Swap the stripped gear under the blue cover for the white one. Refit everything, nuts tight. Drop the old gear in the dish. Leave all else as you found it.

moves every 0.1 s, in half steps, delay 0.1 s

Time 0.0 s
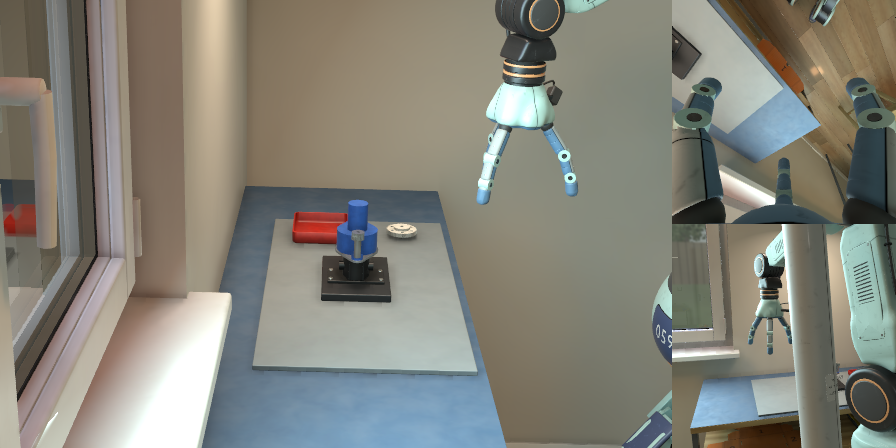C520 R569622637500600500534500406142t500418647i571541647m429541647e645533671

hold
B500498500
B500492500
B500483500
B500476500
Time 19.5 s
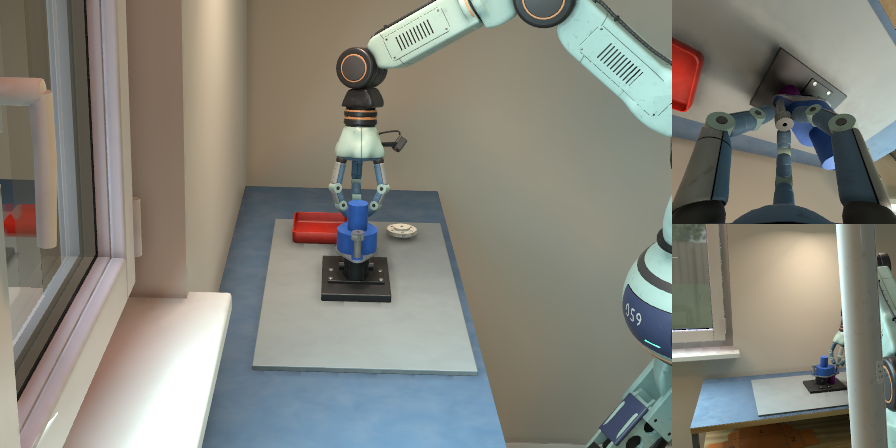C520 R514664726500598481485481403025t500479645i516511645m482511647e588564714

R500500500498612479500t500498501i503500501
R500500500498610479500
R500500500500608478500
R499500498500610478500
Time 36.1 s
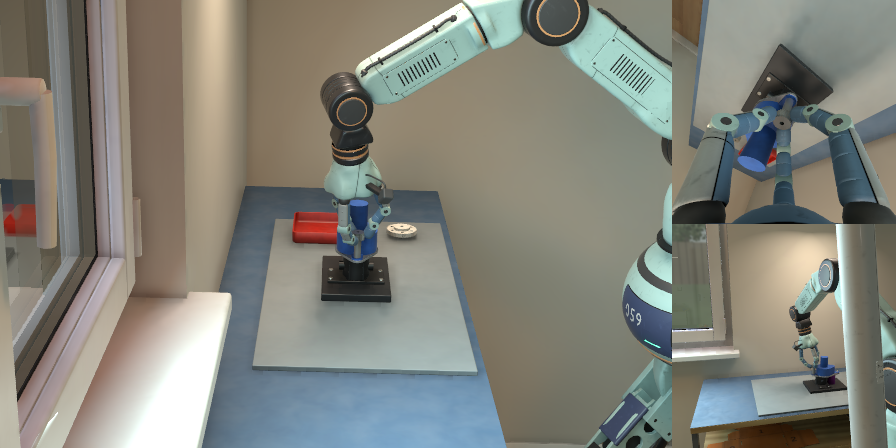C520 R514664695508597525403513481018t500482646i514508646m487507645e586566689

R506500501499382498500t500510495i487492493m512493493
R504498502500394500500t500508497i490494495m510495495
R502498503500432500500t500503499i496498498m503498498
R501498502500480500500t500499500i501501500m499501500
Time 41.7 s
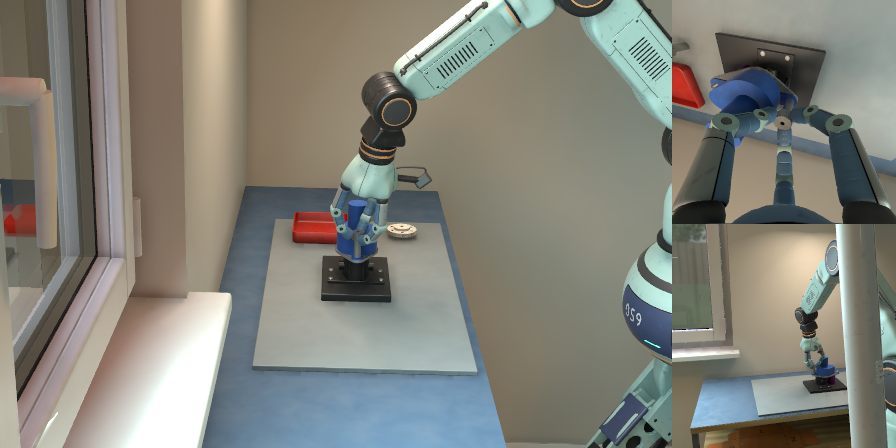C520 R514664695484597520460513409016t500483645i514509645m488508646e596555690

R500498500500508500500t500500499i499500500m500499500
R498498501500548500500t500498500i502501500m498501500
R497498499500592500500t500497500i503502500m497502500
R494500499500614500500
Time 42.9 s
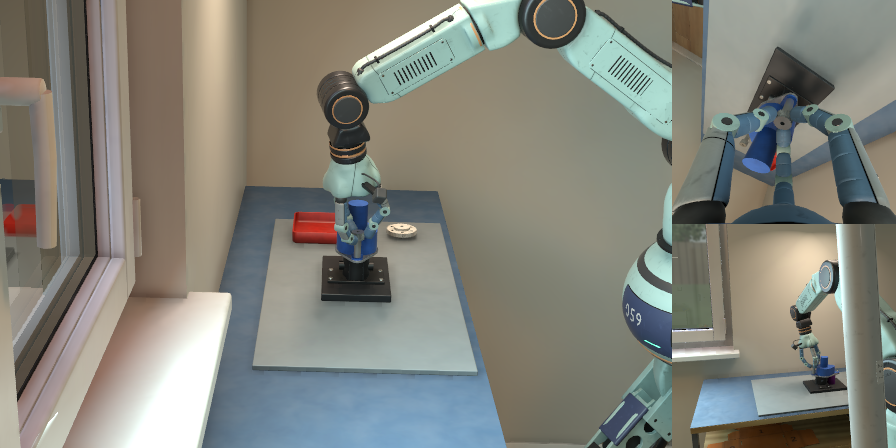C520 R514664696508597524403513481018t500483646i514509646m485507645e586565689

R504498499500382500500i493495497m508497497
R503498501500384500500t500507497i492494496m509497496
R504498502500392500500t500505498i494495497m508498497
R501498502500432500500t500502499i498499499m502499499
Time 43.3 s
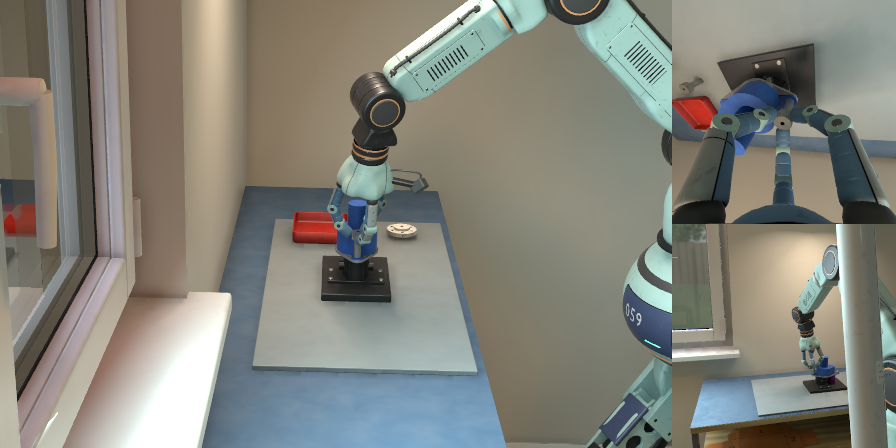C520 R514664695489597523442513419017t500483646i514509646m485507645e593558689

R500500500500482500500t500499500i500501500m498500500
R497500499500544500500t500496500i502501500m496501500
R496500498500592500500t500496500i502501500m497502500
R494502499500612500500
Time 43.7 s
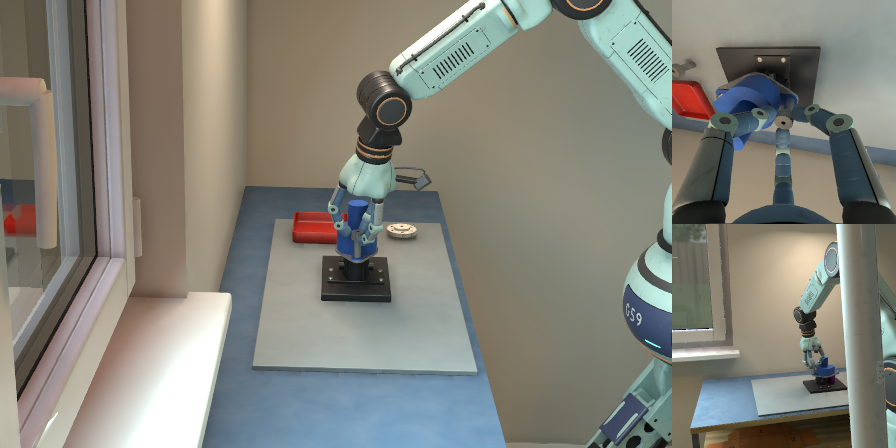C520 R514664696490597523439512421022t500480646i516510647m483508646e594557690

R496502501502618499500t500503501i500499500m503500501
R497500502502616499500i500499500
R497500502500608500500t500504500
R498500501500568500500t500501500i499499500m501500500
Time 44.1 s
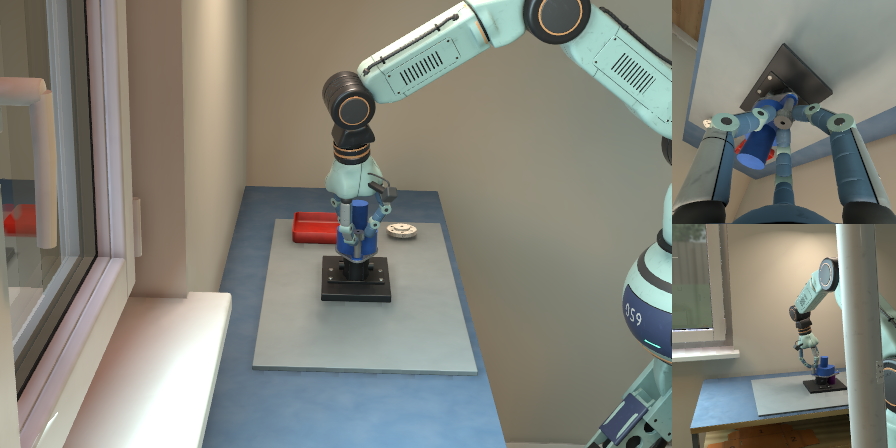C520 R514664696512597523401513495021t500481647i517510647m484509647e586566689

R498500501500518500500t500504498i495497498m504498498
R502500499500456500500t500507497i491495496m508495496
R503500498500408500500m508495495
R504500499500388500500t500507497
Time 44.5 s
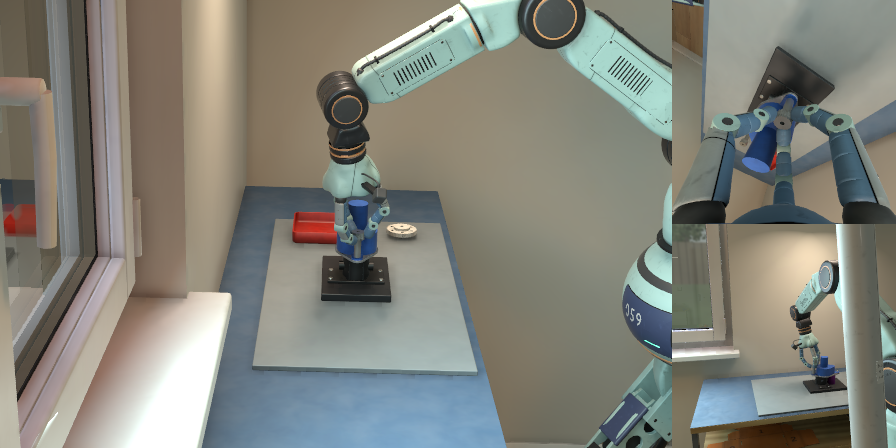C520 R514664696508597525403513481017t500483646i514509646m486507646e586566689

R504498499500382500500t500506497i494495497m506497497
R506498501500382500500i493495496m507497497
R504498502500392500500t500505498i494496497m506497497
R501498502500432500500t500502499i498499499m502499499
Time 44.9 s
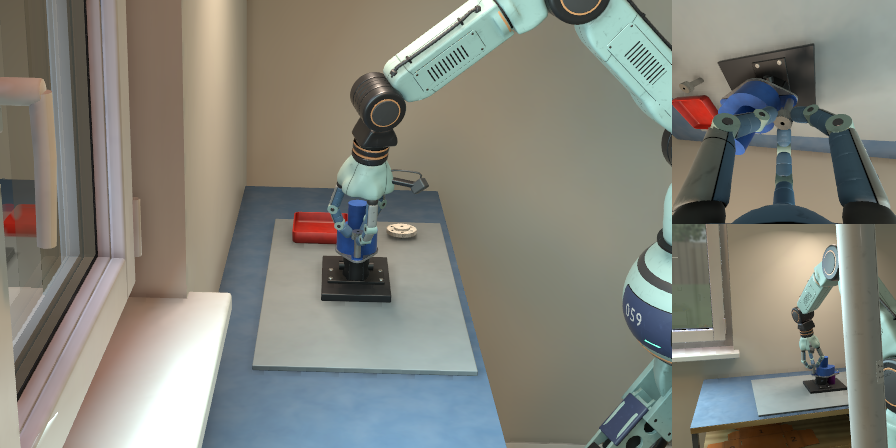C520 R514664695489597523442513419017t500483646i515509646m486508646e593558689

R500498500500484500500t500499500i501500500m499500500
R497500499500544500500t500496500i503501500m497501500
R496500498500592500500t500496500i503501500m496501500
R494500499500614500500
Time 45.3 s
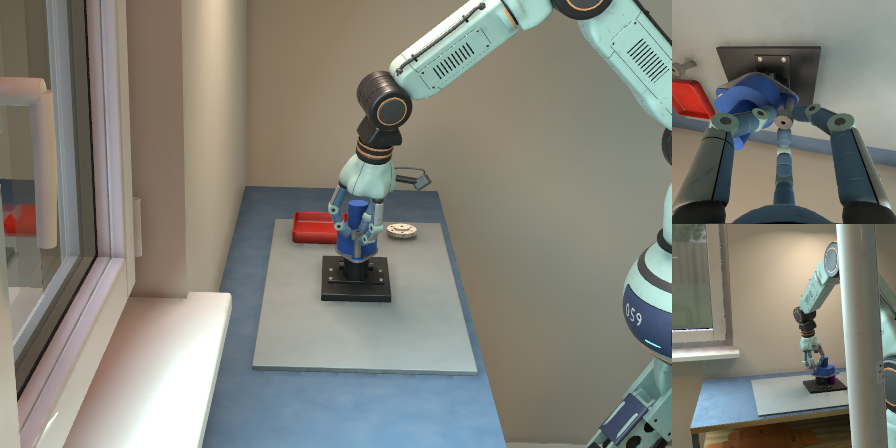C520 R514664695492597524431512429023t500480646i517510646m484509646e592559689

R496502501500616500500t500504501i497498501m503498501
R497502502500618500500t500504501m503499501
R497500502500606500500t500505500m504498500
R498500501500568500500t500502499i498499499m502499499
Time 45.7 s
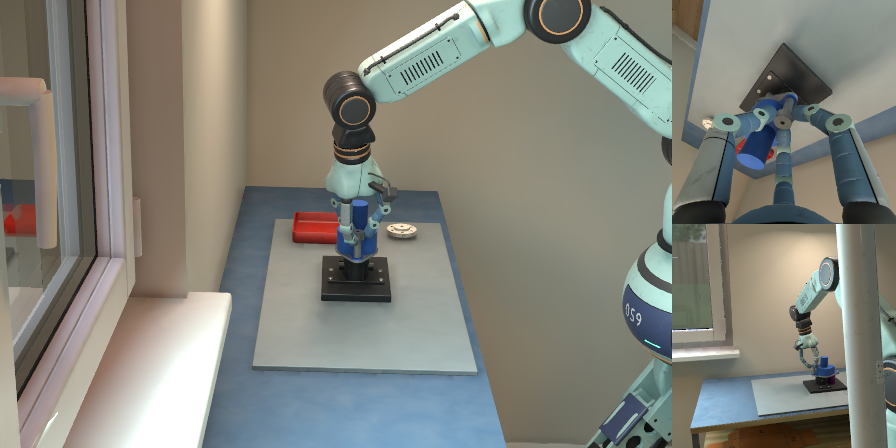C520 R514664696513597522401513504020t500482647i516509647m485509647e584568690

R500500500500520500500t500505497i494497497m505496497
R502500499500456500500t500508496i490495495m509494495
R503500498500408500500t500509496i489494494m510493494
R503498498500388500500
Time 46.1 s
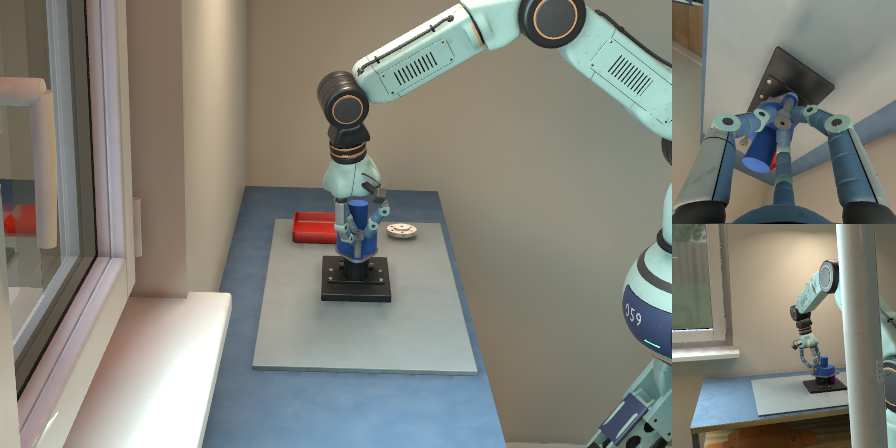C520 R514664696511597523401513491017t500483646i514509646m486507646e584568690

R504498499500384500500i492493495m510495495
R506498501500384500500
R504498502500390500500t500506497i494495496m508497496
R503498501500430500500t500502499i498498499m503499499
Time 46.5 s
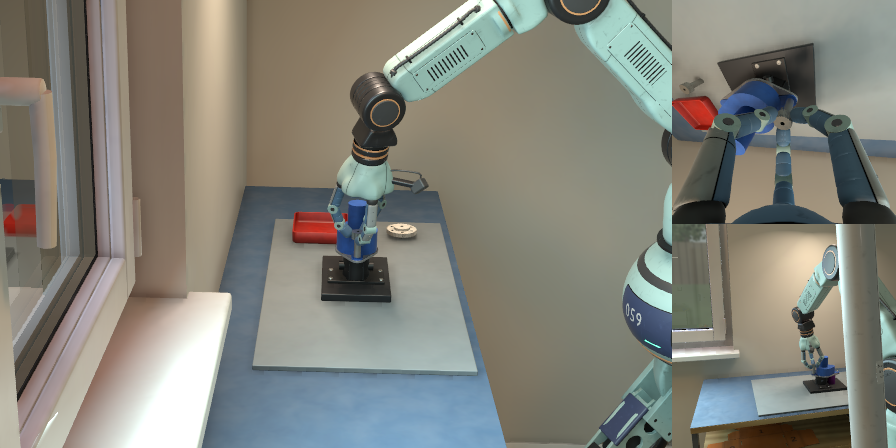C520 R514664696487597522450512414017t500483646i514509646m486508646e595556690

R500498500500484500500t500499500i500501500m499500500
R497500499500544500500t500496500i502501500m497501500
R496500498500592500500t500495500i503502500m496502500
R494500499500612500500
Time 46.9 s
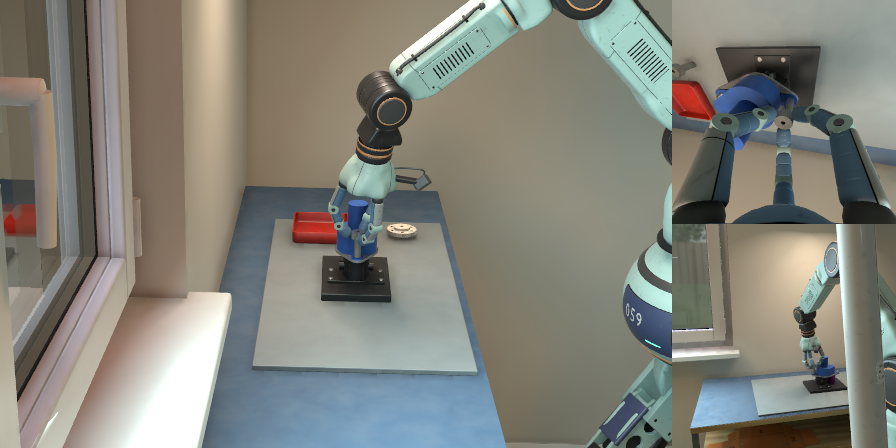C520 R514664696490597523439512422022t500481646i516510646m484509646e594557690

R496502501502616499500t500504500i497497500m504499500
R497502502500618500500t500504500m504498500
R497500502500606500500t500504500m504498500
R498500501500568500500t500501499i499499499m501499499
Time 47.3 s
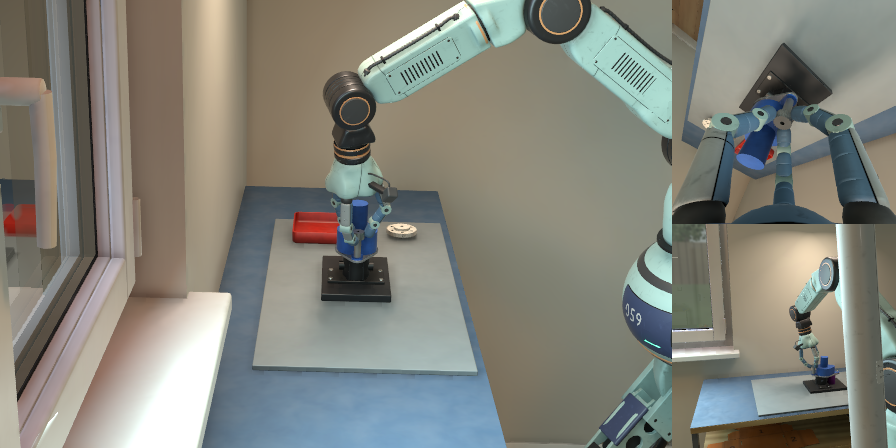C520 R514664696511597523401513495020t500481647i515509647m485509647e586566689

R498500501500518500500t500504498i494498497m505497497
R503500501500456500500t500507497i489496495m509495495
R504500499500408500500t500508497i488496494m510494495
R504498499500386500500t500506498i490497496m507496497
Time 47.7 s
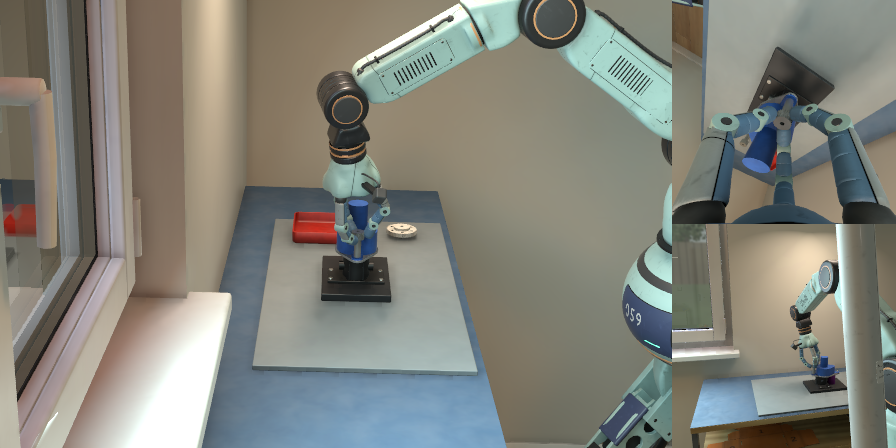C520 R514664695508597524403513482017t500483646i514508646m486508646e586566689

R504498499500382500500t500505498i492497496m506496497
R504498502500384500500i491497496m508495496
R502498503500392500500i493497497m507496497
R501498502500432500500t500502499i498499499m502499499
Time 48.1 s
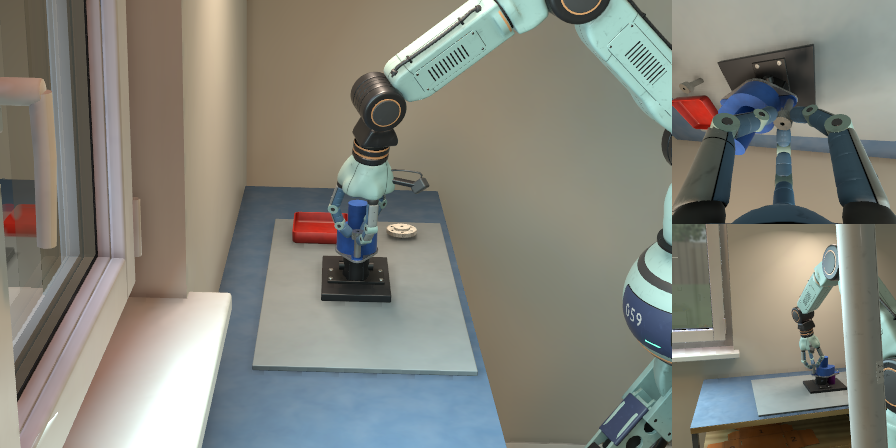C520 R514664695489597523442513419017t500483646i514508646m486508646e593558689

R498498501500474500500t500499500i501500500m499501500
Rt500496500i503501500m497501500
Rt500496500i503501500m496502500
hold
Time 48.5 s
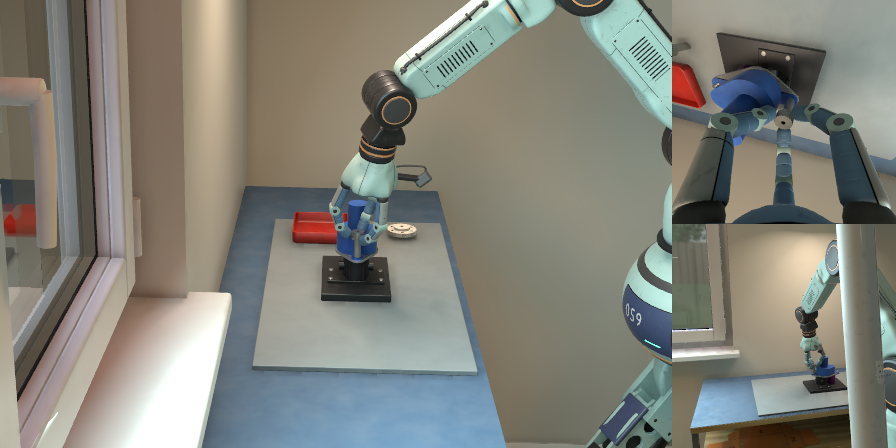C520 R514664696484597520460513409023t500480646i517509647m484509646e596555690

Rt500499500
R500502500500508500500i501501500
R499502498500548500500t500499500i501501500m499501500
R496500498500592500500i501501500
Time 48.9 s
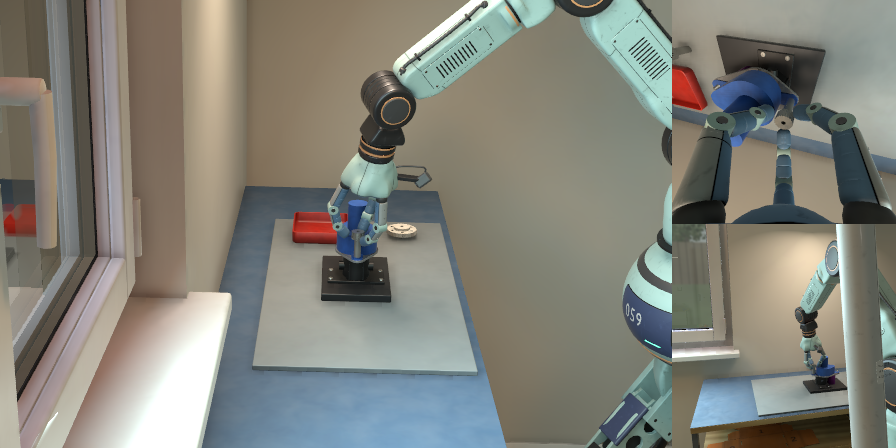C520 R514664696487597522447512416027t500478646i519510647m481511646e594557690

R494500499500614500500i501501500
R496502501500616500500t500504500i496498500m504498500
R497502502500618500500
R497500502500608500500
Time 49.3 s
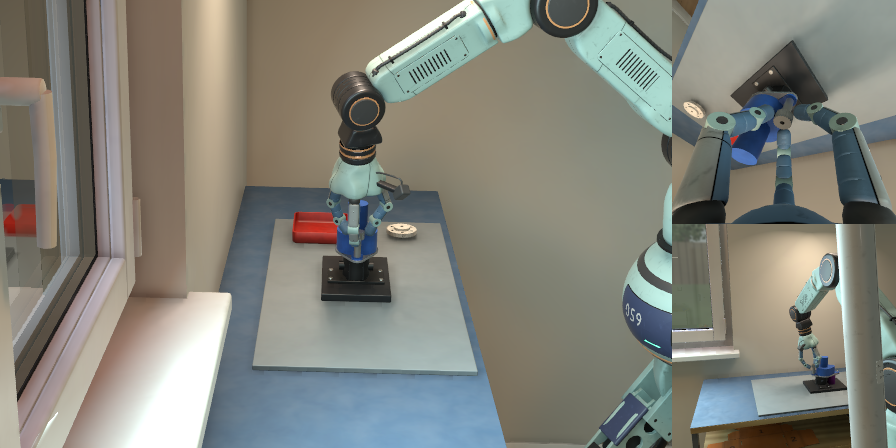C520 R514664695506597525404513474025t500480646i518510647m482510646e588563689

R498500501500568500500t500504500i496497500m504498500
R500500500500518500500t500499500i499499500m501500500
R502500499500458500500t500503499i495497498m504497498
R503500498500408500500t500506497i491495495m508495496
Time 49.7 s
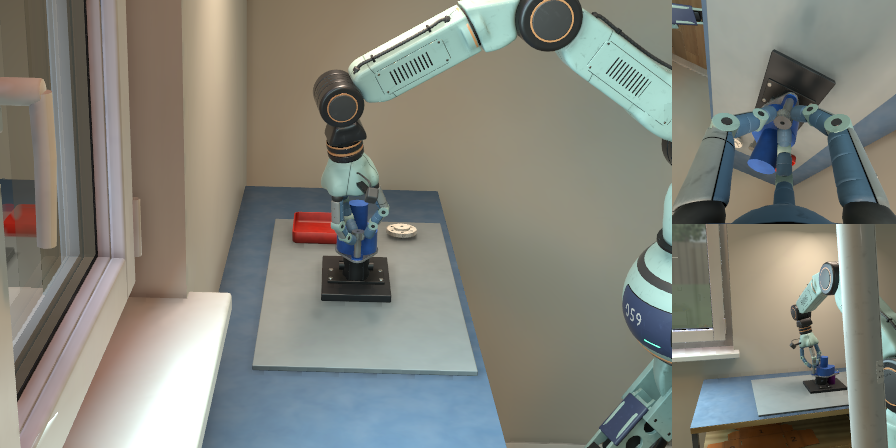C520 R514664696515597521401513510020t500481646i515509647m485509647e583569690

R504500499500384500500t500508497i490494494m509494495
R506498501500384500500t500508497i491493495
R506498501500382500500i492493495
R504498502500390500500t500505498i494494497m506497497
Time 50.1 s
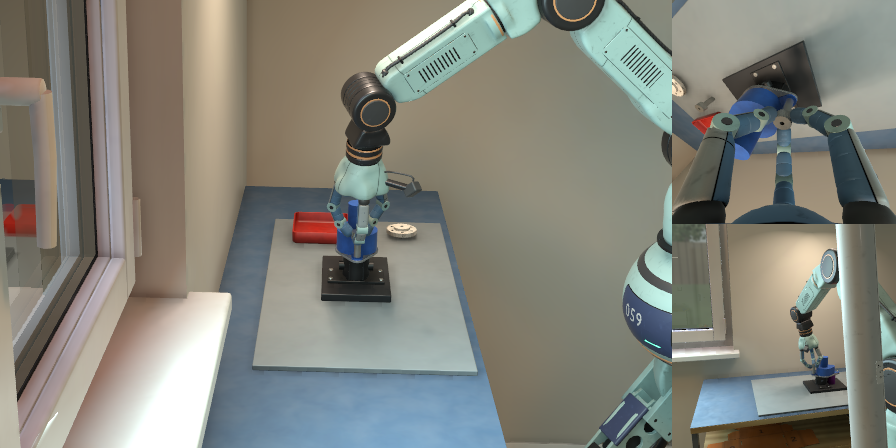C520 R514664695492597524434513426016t500483646i513509646m487508646e593558689

R502498503500432500500t500502499i498498499m502499499
R501498502500482500500t500499500i501500500m499500500
R497500499500544500500t500496500i502501500m497501500
R494500499500592500500t500495500i503501500m497501500
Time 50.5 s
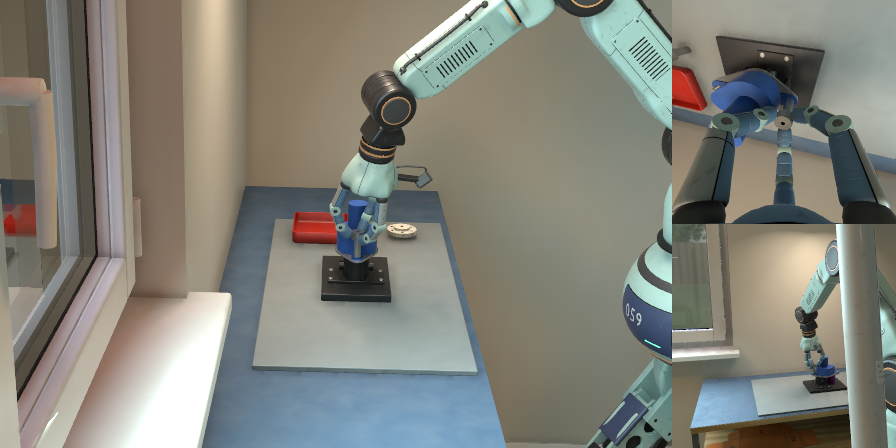C520 R514664696487597522447512416021t500481646i515510647m485509646e594557690

R494500499500612500500t500497500i502501499
R496502501500618500500t500504501i496496500m503498501
R497502502500616500500t500504500i497497500m503498500
R497500502500610500500t500504500m504498500
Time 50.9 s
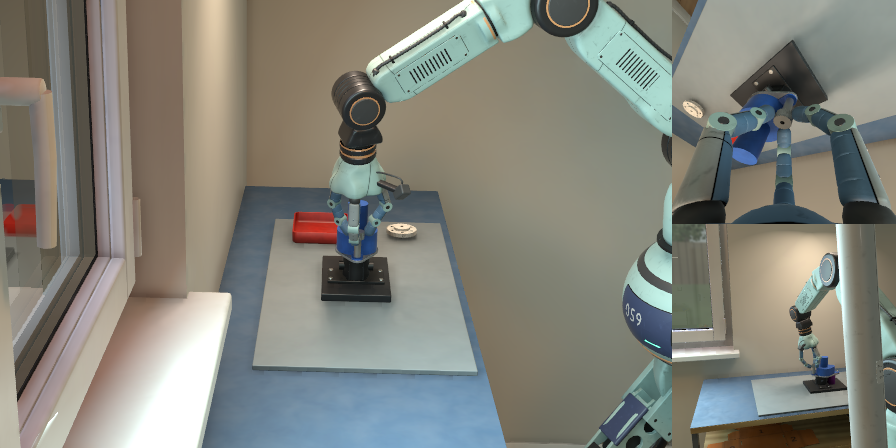C520 R514664696506597525404512474021t500480647i515509647m485509647e588563689

R498500501502570499500m501499499
R500500500500518500500t500505498i494497497m505496497
R502500499500456500500t500508497i490495495m509494495
R503500498500408500500t500506497i491496496m507495496
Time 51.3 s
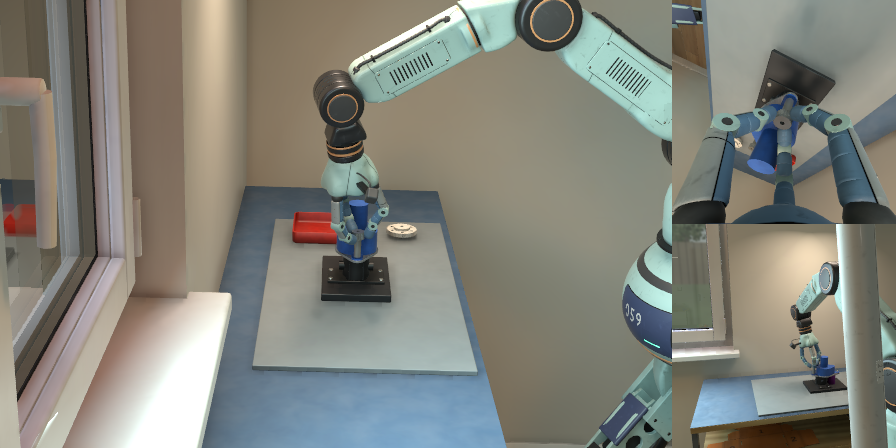C520 R514664696513597522401513501018t500482647i514508646m486508646e584568690

R504498499500386500500i493496496
R504498499500382500500t500506497i492495496m508495496
R506498501500384500500t500507497i492493495m510495495
R504498502500394500500t500506498i493495497m508496497
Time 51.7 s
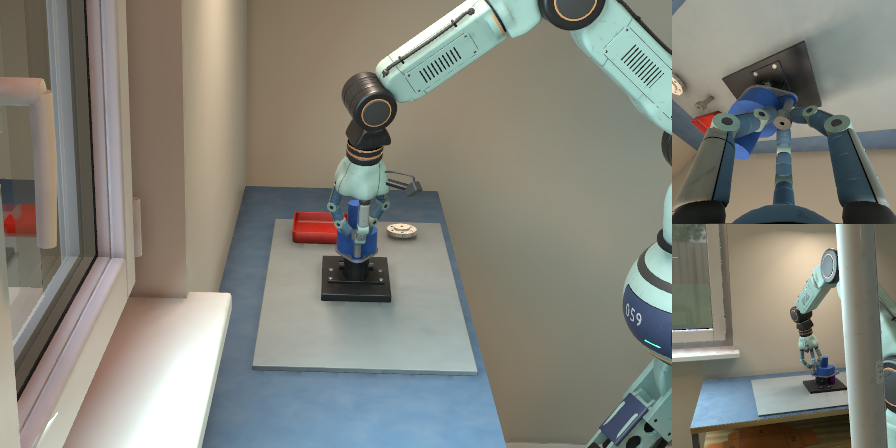C520 R514664695494597525427513433017t500483646i513509646m486508646e591560689

R502498503500432500500t500502499i498498499m503499499
R501498502500482500500t500499500i501501500m499500500
R497500499500542500500t500496500i503501500m497501500
R494500499500592500500t500495500i503501499m496502499
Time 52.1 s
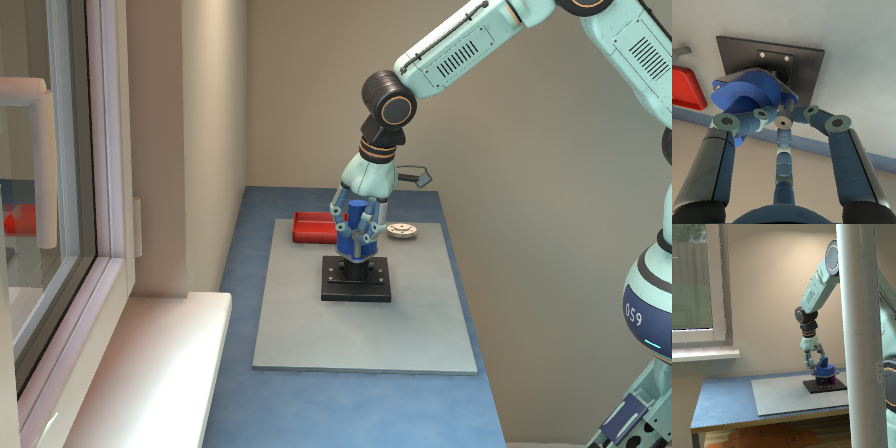C520 R514664696487597522447512416021t500481646i515510647m484509647e595556690

R494502499502614499500
R496502501502616499500t500504500i496497500m504498500
R496502501500618500500t500504501i498497501m503498501
R497500502500608500500t500504501i497497501
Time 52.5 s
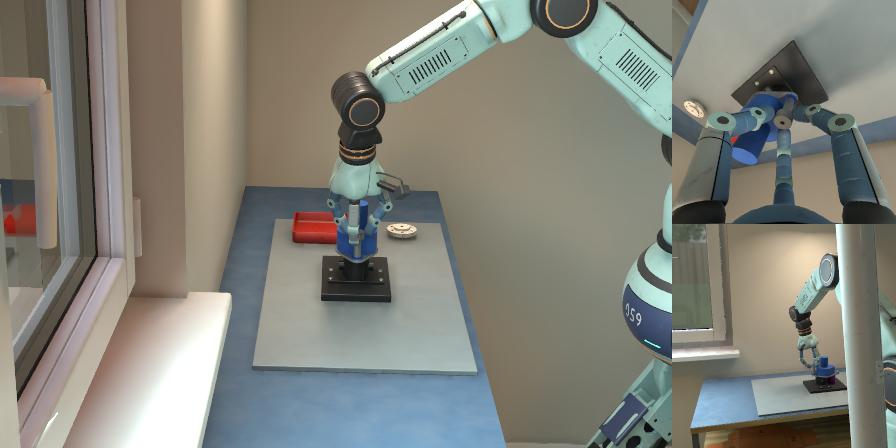C520 R514664696509597524402513485020t500481647i515509647m485509647e586566689

R498500501500568500500t500501499i499499499m501500499
R498500501500520500500t500504497i494498497m505497497
R502500499500458500500t500507496i489497495m509495495
R504500499500408500500t500506498i491498496m506496497
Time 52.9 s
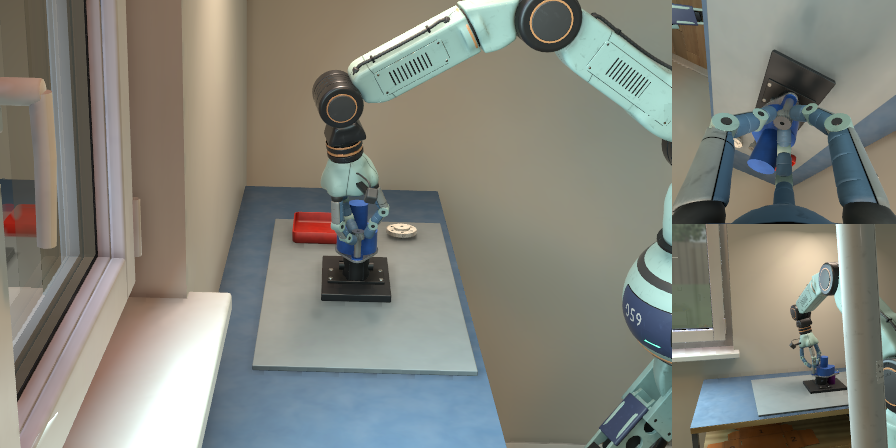C520 R514664695513597522401513502018t500482646i514507646m486508646e584568690

R504498499500384500500t500505498
R504498499500380500500t500505498m507497497
R504498502500384500500t500506497i491497496m508496496
R502498503500394500500t500505498i493497497m507497497
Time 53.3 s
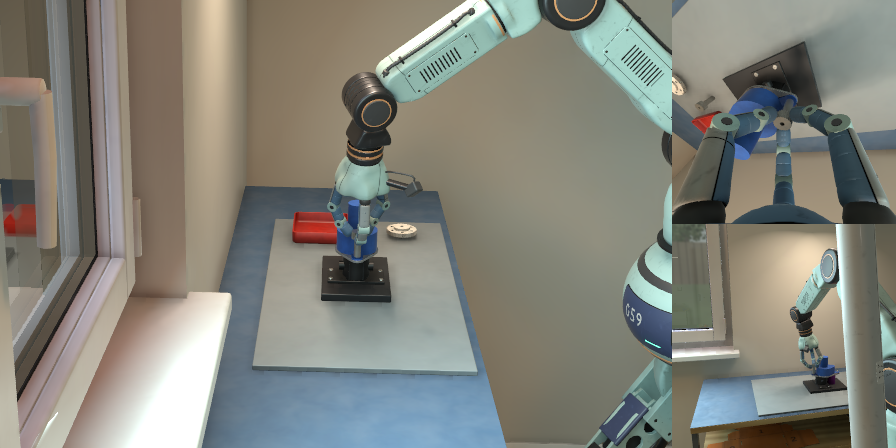C520 R514664695492597524434513426017t500483646i514508646m485508646e593558689

R501498502500432500500t500501499i498499499m502499499
R498498501500482500500t500498500i501500500m499500500
R496500501500542500500t500496500i503501500m497501500
R494500499500592500500t500496501i503501500m496502500
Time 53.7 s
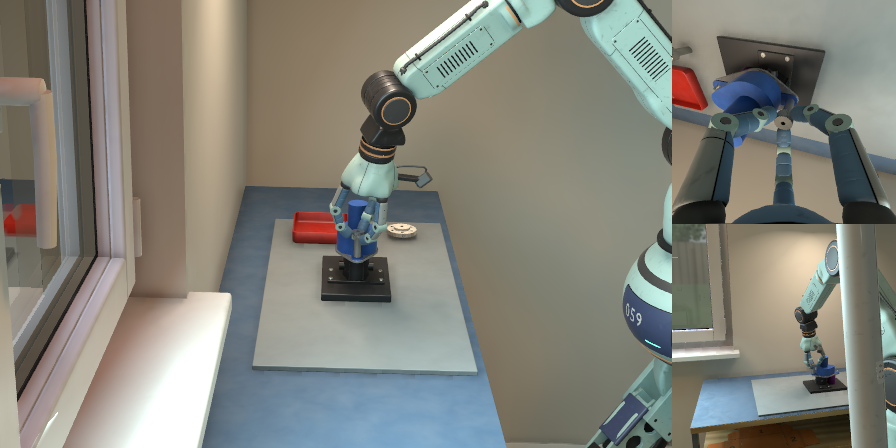C520 R514664696486597522454513412020t500481646i516509647m485508646e596555690

R494502499500614500500t500498500
R496502501500618500500t500504501i499501500m504499501
R497500502500618500500i500501500m504499500
R497500502500608500500t500504500m504498500
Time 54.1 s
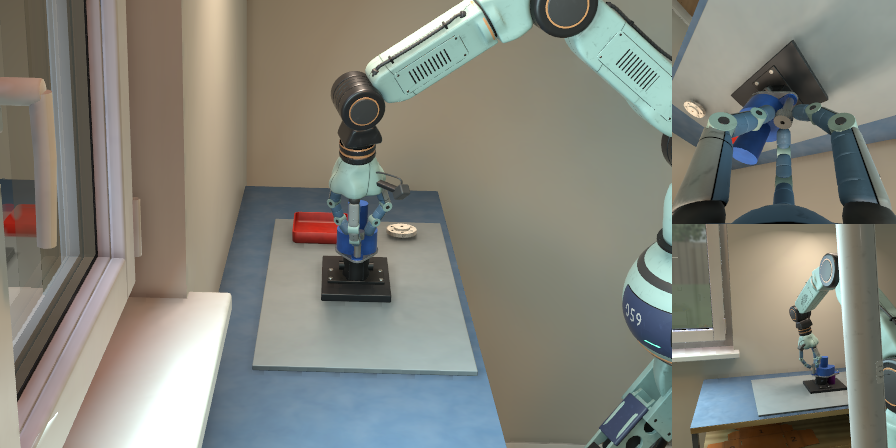C520 R514664696509597524402513485022t500481647i518510647m484509647e586566689

R497502499500568500500t500501499i498499499m502499499
R499502498500516500500t500504497i493496497m505497497
R502500499500456500500t500507496i490494495m509495495
R503498498500408500500t500506498i494496498m506496497
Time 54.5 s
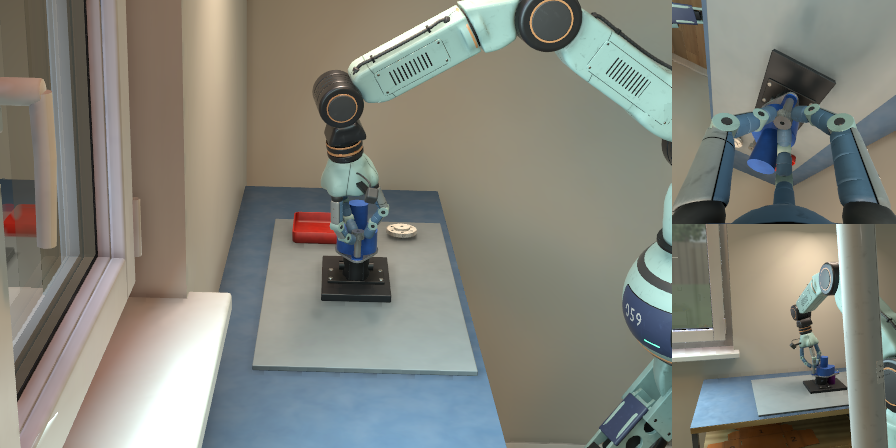C520 R514664696515597521401513508018t500482646i515509645m486508646e583569690

R505498497500388500500i496497498
R506498498500384500500t500506498i495496498m506496497
R506498501500384500500t500507497i494495497m508495496
R504498502500392500500t500505498i495496498m507496497
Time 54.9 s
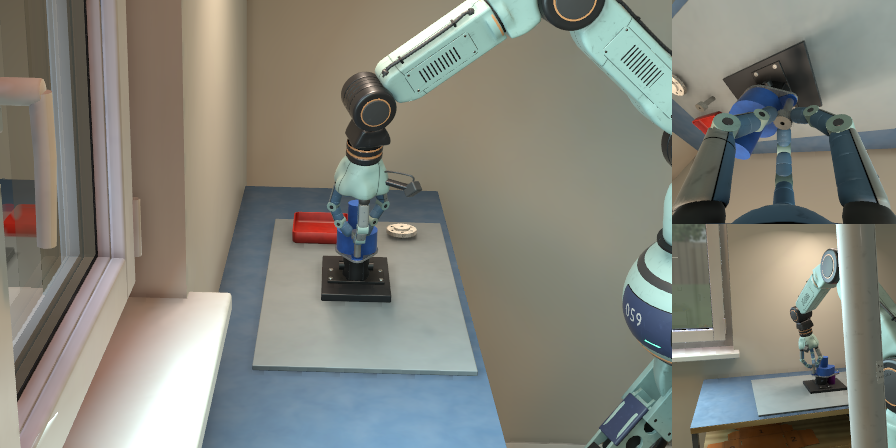C520 R514664695491597524434513426017t500483646i514509645m486508646e593558689

R503498501500432500500t500502499i498498499m502499499
R501498502500474500500t500498500i501500500m499500500
Rt500496500i503501500m497501500
R500500500t500496500i503501500m496502500
